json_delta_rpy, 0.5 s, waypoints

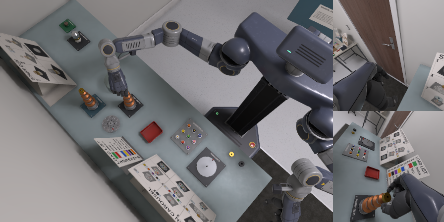R 471 -506 211, 1 1 -100, 46 89 1, 18, tips 15 23 124, 15 70 125, 7 44 74, -10 40 66, -22 39 60. L 443 290 325, 29 -18 -94, -54 -84 0, 32, tips 16 -14 124, 15 -79 125, 6 -43 74, -10 -40 66, -21 -39 59. Base. Camera 671 -17 1300, -23 -24 -94, -71 70 0

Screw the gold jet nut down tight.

{"right": {"rotation": {"roll": -0.3, "pitch": -0.1, "yaw": 19.7}, "thumb": {"thumb_x": 0.1, "thumb_y": -0.3, "thumb_z": 0.0}, "index": {"index_x": 0.5, "index_y": -0.7, "index_z": -0.2}, "middle": {"middle_x": -0.1, "middle_y": 0.1, "middle_z": 0.3}, "ring": {"ring_x": 0.0, "ring_y": -0.1, "ring_z": 0.0}, "little": {"little_x": 0.3, "little_y": 0.0, "little_z": -0.6}}, "left": {"position": {"x": 0.2, "y": 0.0, "z": 0.6}, "rotation": {"roll": -0.1, "pitch": 0.0, "yaw": 0.0}, "grip": 0.33, "thumb": {"thumb_x": 0.1, "thumb_y": -0.1, "thumb_z": 0.0}, "index": {"index_x": -0.1, "index_y": -0.1, "index_z": 0.0}, "middle": {"middle_x": 0.1, "middle_y": 0.2, "middle_z": -0.6}, "ring": {"ring_x": -0.1, "ring_y": 0.0, "ring_z": -0.2}, "little": {"little_x": 0.6, "little_y": -0.4, "little_z": 0.0}}, "base": {"forward": 0.0, "left": 0.4, "turn_left": 0.0}}
